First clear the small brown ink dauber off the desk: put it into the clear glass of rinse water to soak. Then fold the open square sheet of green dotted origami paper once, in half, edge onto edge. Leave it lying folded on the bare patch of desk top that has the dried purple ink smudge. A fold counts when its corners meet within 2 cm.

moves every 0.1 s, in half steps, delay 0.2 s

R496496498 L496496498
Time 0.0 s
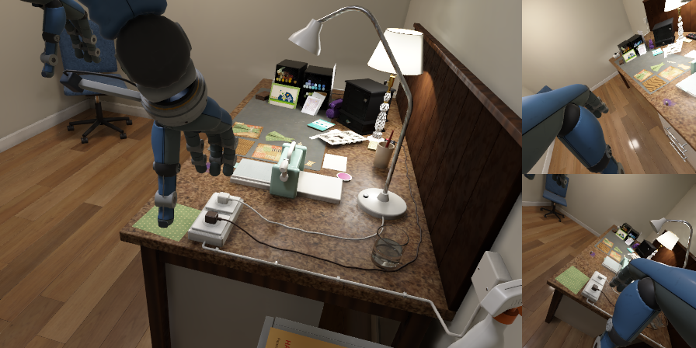C530 R472593398500600500524500597154t526483696i537667699m507668700r478668694e409438362 L372569510500600500476500403154t526517696i537333698m507332700r478331694e261471444

hold
Ri501500500m501500500r500484502
Ri503500500m502500500r500434490 L497498497
Ri504500500m503500500r502406454
Rm503500500r504420417
Rr504463426
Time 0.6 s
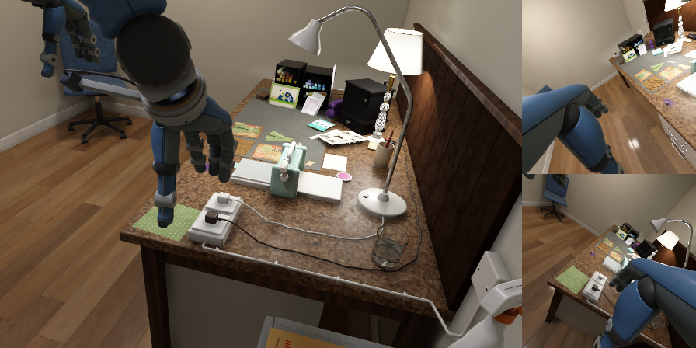C530 R472593398500600500524500597154t526483696i539667699m508668700r478623691e409438362 L371569511500600500476500403154t526517696i537333698m507332700r478331694e261471444

hold
Rr500500488
hold
Lt511494502i500495498m500498500
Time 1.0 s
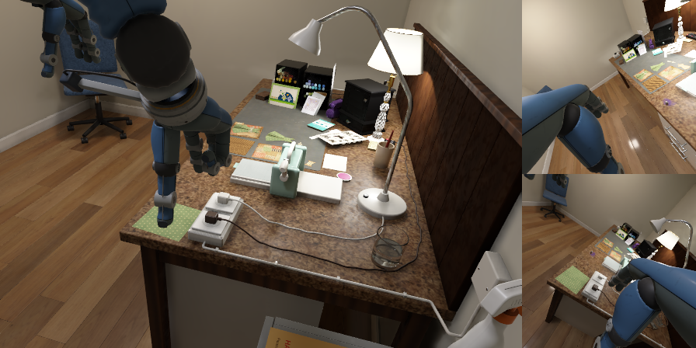C530 R472593398500600500524500597154t526482696i541667699m511668700r482565608e409438362 L372569510500600500476500403154t526517696i537333698m507332700r478331694e261471444

Lt559458501i503476489m500486498r499494498
Lt592411480i506455473m500464493r498481493
Lt581371447i509446461m501446481r494454477
Lt518363425i507463470m501443468r494454474
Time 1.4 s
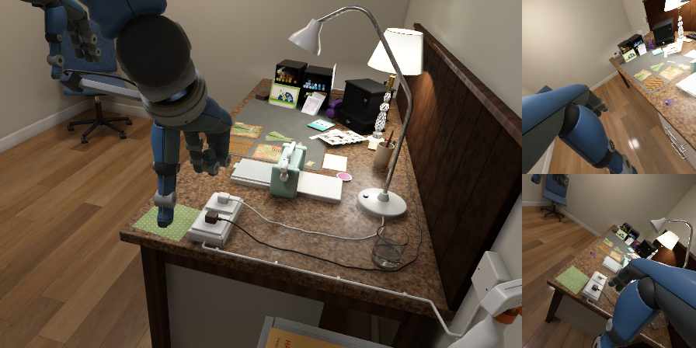C530 R472593398500600500524500597154t526482696i541667699m511668700r481564607e409438362 L372569510500600500476500403140t586479697i540312689m507316698r477324691e261471444

Lt473401441m501468478r494462473
Lt464449469i501492491m500484485r497480481
Lt483486492i501494493m500491491
Rt500501500i501498501m500499500 Lt491496500i500498497m500493493
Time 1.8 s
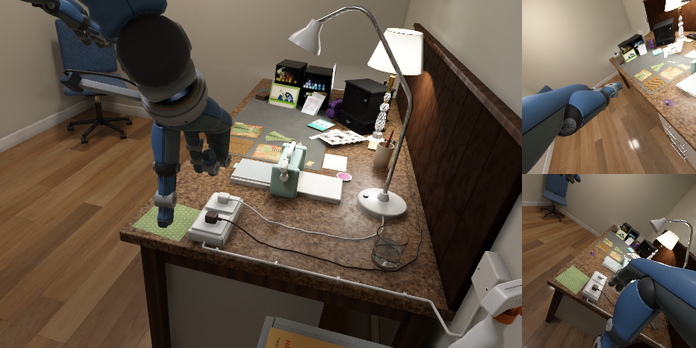C530 R472593398500600500524500597154t526482696i541667699m511668700r481564607e409438362 L372569510500600500477500403047t606344623i546279664m508263670r470275662e261471444

R494506524500498500500t500509502i501487501m500491500 L494518489502510501500t496499501
R490522563501496498500t500514502i500485501m500488500 L491548476504524502500
R483536599501494498500t500514502i500489500m500488500 L486578463505536504500t499499499
R479540613501494498500i500490499m500488500 L484592458505540504500t500499498i501490489
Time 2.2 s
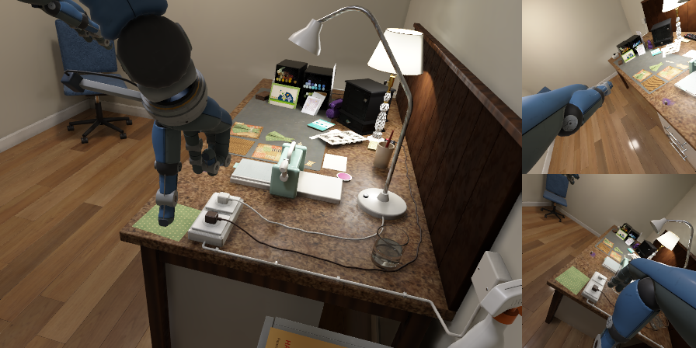C530 R472594400499600500523500597148t526486697i542658700m511663700r481564607e409438363 L371571509499600501473500404042t592336620i546281666m508255662r470269655e260471444

R478538615503492499500t500504500i500489500m500488500 L484592456505542504500
R480536609i500489500m500488500 L485588454505542504500i501492490
R480534609507494499500t500502498i500487500m500488500 L485586454505542504500i500499498
R480534611507494499500t500508499i500488500m500488500 L483590453505540504500i500500499
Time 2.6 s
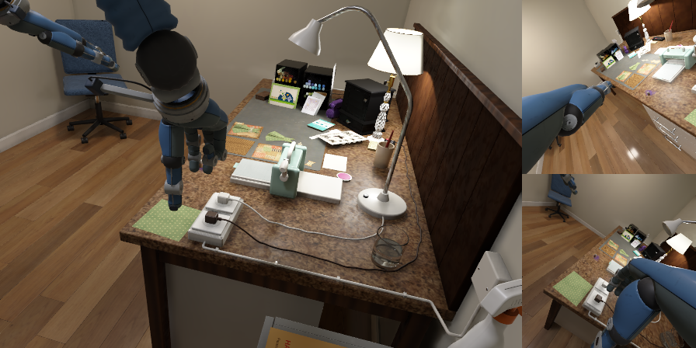C530 R468602421499600499519501598120t527499699i542643700m511647700r481564607e410444375 L369588503497600505449503414045t592335619i546273657m508255662r470269655e255474447

R480534616507492499500t500511500i500488500m500488500 L483594455503540503500i500500499
R479532617505492498500t500511500i500488500m500488500 L481600453503540503500i501494493
R480530620505492498500t500511500i500488500m500488500 L481604453503540503500i501494492e489566539
R479528622505494498500t500511500i500488500m500488500 L483606449505540504500e491574540
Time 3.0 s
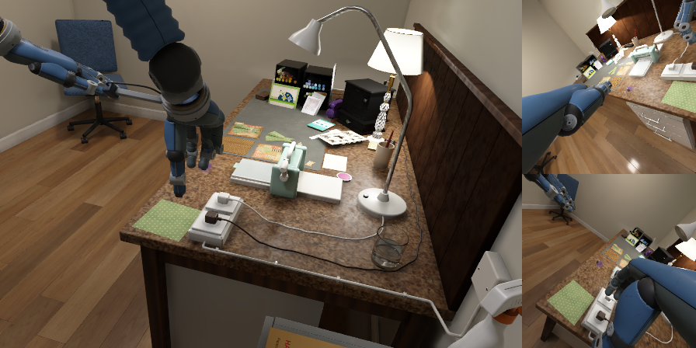C530 R465609441499600500515500599096t527508698i542628700m511632700r481564607e410451386 L367605495496599510428504431042t592335618i546278663m508255662r470269655e251480452

R479528622507494499500t500511500i500490500m501488500 L482604451505540504500i500500499e494576539
R479528622507494499500t500511500i500495500m501490500 L483604453505540504500e498574534
R480528620508494497500t500511500i500497500m500495500 L484598458503536503500i500500499e500574530
R480528620506494496500t500511500m500497500 L485594460503530503500i501493491e501576529
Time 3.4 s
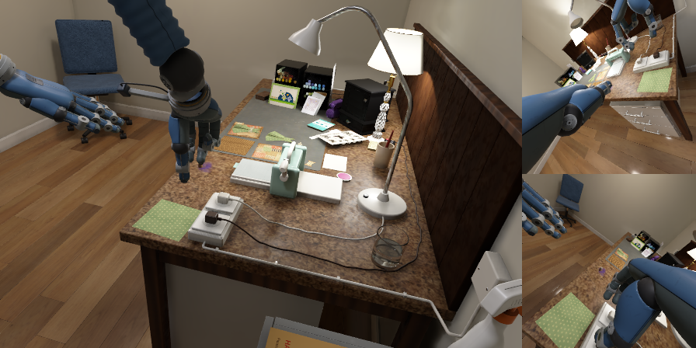C530 R462616463499600500510500599068t527521698i542614700m511616700r481564607e410460397 L364624487496599514412504452042t592335618i546277662m508255662r470269655e248492459

R478530619506494496500t500512500 L484594462503526503500e499578528
R479532617507492499500t500502499i500497499m500497499r500500499 L486596463504524502500e501586527
R481538614507492499500t500508498i500494499m500494498r500501496 L486602463502522501500e502594525
R481542612507494499500t500502500i500499500m500499500r501500500 L485608460502522501500e501600522
